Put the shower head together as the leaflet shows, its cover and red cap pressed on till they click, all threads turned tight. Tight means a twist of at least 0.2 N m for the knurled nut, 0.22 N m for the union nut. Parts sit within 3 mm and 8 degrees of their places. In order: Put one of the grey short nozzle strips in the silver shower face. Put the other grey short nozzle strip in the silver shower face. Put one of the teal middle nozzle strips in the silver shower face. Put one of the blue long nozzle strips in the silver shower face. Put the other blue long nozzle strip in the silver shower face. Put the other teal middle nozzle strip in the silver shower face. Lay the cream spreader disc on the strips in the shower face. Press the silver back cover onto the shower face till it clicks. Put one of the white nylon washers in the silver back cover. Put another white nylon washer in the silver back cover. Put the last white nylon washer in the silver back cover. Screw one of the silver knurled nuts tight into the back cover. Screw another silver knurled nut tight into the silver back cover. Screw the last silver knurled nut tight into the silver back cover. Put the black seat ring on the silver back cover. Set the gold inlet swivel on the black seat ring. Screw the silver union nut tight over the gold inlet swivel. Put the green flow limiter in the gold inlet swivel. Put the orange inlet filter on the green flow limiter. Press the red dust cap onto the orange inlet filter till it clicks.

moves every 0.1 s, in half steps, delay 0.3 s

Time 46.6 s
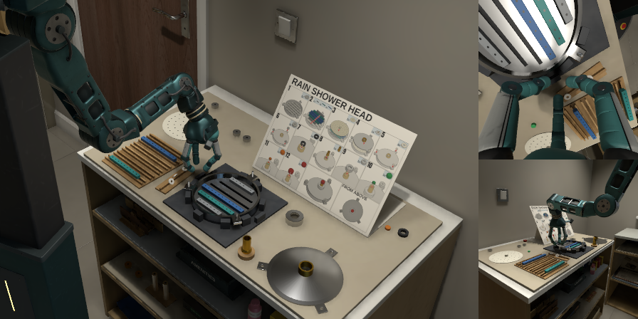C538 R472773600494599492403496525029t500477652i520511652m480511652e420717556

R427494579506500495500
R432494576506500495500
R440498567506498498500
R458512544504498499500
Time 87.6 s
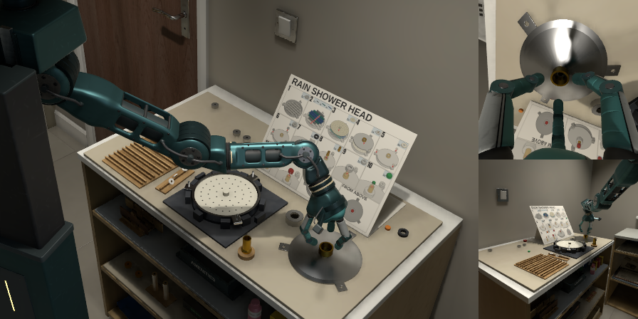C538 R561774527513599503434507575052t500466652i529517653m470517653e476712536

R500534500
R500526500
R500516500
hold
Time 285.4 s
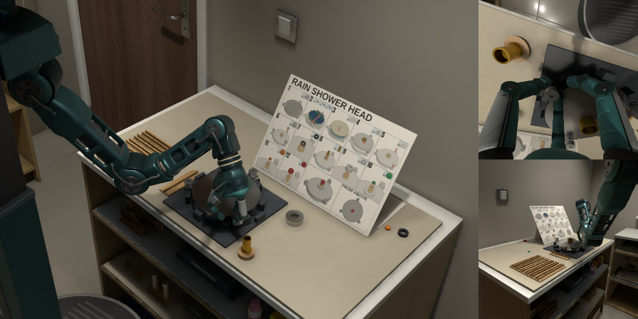C538 R502777547499600501445499584035t500477652i521512652m474515654e437755561

R496498525499476498500m508495498
R495498516500438500500m506497498
R499500506500416500500m500500499
R500500500500410500500m498501500
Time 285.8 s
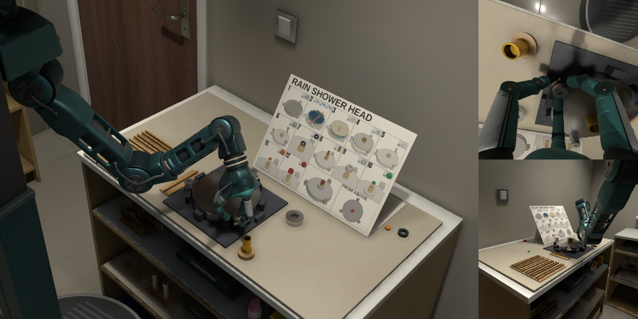C538 R504776548500600500440500580032t500476653i521512652m480512652e438754561

R502500499500432500500
R502498499502470499500m498501501
hold
hold
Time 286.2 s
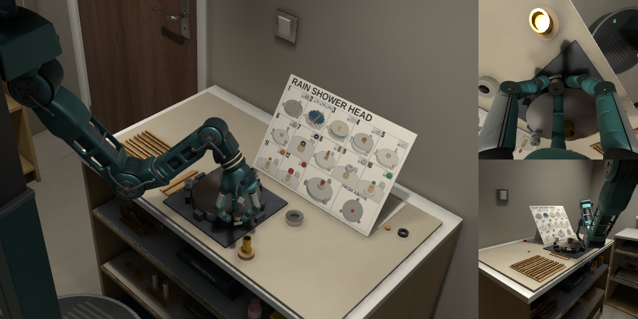C538 R504776549499600499405500533032t500475652i521512652m480512652e434757558

hold
Rt500505500i497498500m504498500
hold
Rt500505500i497498500m505497500
Rt500500499i497498501m505497500
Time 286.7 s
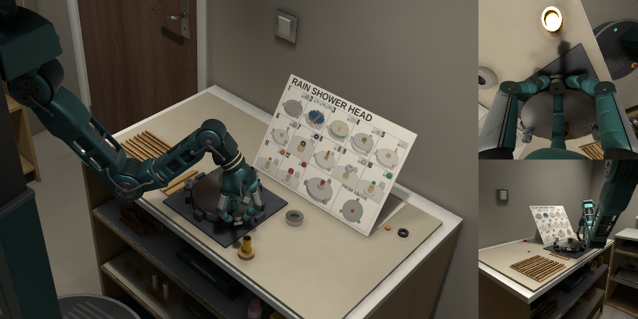C538 R504776549500600500405500530032t500476652i521512652m479512652e434757557

Rt500499500i497498501m504497500
Ri496498500m505497500
Ri495497500m500500499
Rt500509497i490494495m510494495
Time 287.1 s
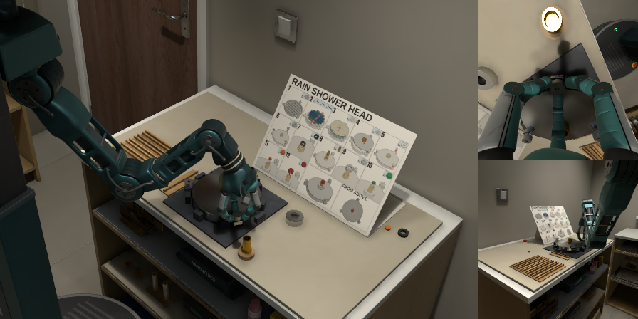C538 R504776549500600500405500530024t500478653i518510653m484509653e434757557

Rt500523488i474485482m526485481
Rt500527485i469482475m532481475
Ri470483477m531482476
Rt500528483i467481473m534480472
Rt500531480i465479469m537479468
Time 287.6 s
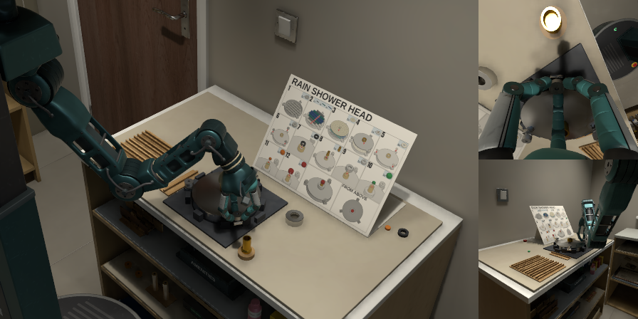C538 R504776549500600500405500530018t500480652i514508652m486508652e434757557

Rt500534477i462478464m539477463
hold
R500498500500518500500
R501498502500548500500t500533478i462478465
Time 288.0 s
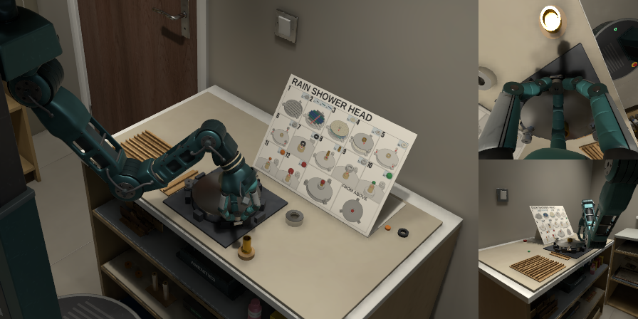C538 R504776549500600500405500530017t500480652i514508652m487508652e434757557

R501498502498568501500t500531480i465480469m536479468
R501498502498574501500t500528483i468482474m532481473
R503498500500574500500t500530482i468481473m533480472
R502498499500574500500t500533478i465479468m536478467
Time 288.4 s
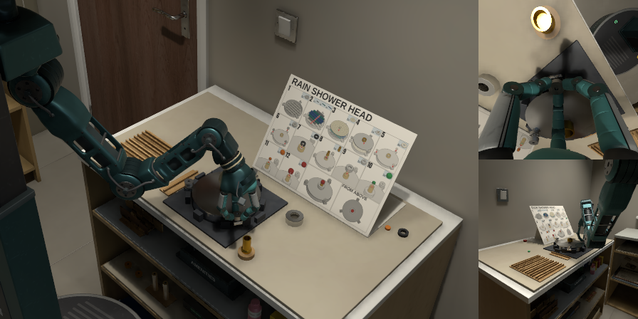C538 R504776549500600500418500557017t500480652i513508651m488507651e435756560

R502498499500556500500t500535477i463478466m537477465
Rm537478465
Ri464478466m536478465
R499498498498500501500i464478466m536478465
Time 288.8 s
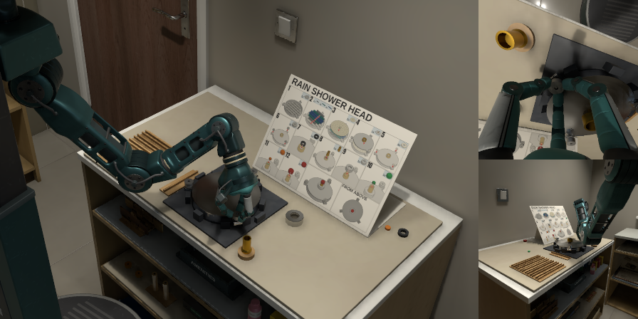C538 R504776550500600500453500588016t500479652i513508651m488507651e440753563

Ri464478466m536477465
Ri464478467m536477466
Ri464478467m536477466
R500498497502518499500i464478467m536477466
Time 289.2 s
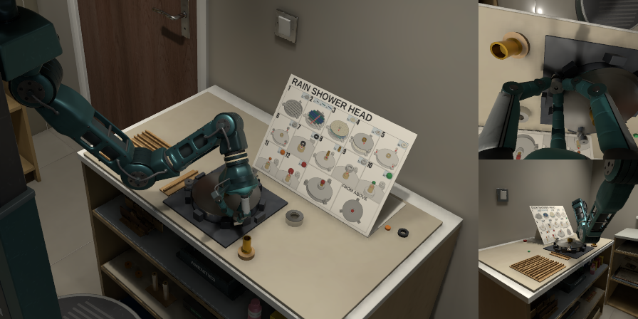C538 R504776550500600499459500591016t500479652i513507651m488507651e440752563

R500498500502544499500i464478467m535477466
R500498500500542500500i464477467m535477466
R500498500500522500500i464477467m535477466
Ri464477467m535477466
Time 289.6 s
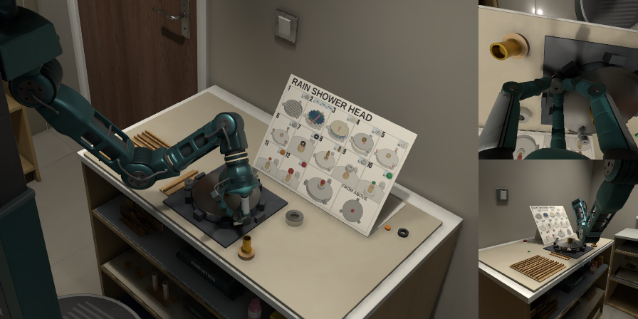C538 R504776550500600500467500594016t500479652i513507651m488507651e442751563

Ri465477467m535477466
Ri465477467m535477466
Rt500534478i466478469m534478468
R499498498501502502500t500518491i482488488m518488487
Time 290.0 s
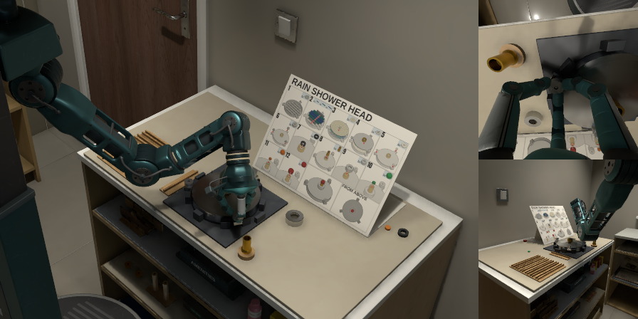C538 R504776550500600500481500598016t500479652i513507651m489507651e443750564

Rt500499500i499500500m501500500
Ri501500500m499500500
Rt500499500i501501500m499501500
Rt500499499i501501499m499501499
Rt500497499i502501499m498501499
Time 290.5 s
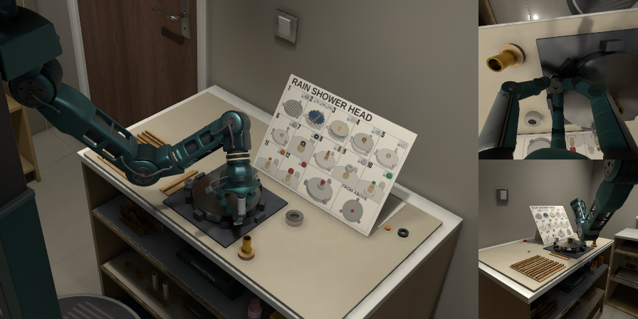C538 R504776550500600500481500598021t500476652i515508652m486508652e443750564

Ri502501499
Rt500499500i502501500
R498500501500474500500t500502500
R497502500500436500500i502501501m498501501
R498502497500412500500t500502501i503502501m495503501
